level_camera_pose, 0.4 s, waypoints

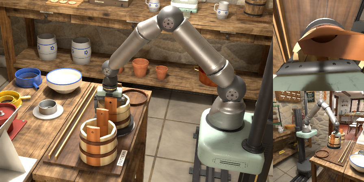R -88 950 1433, -2 100 0, 100 2 -3, 108. Base. Camera 1042, 2 50 86, 100 -4 0
R478738608498600500600502497108 B500500500

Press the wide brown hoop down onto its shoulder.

R478723608500600500600500497108
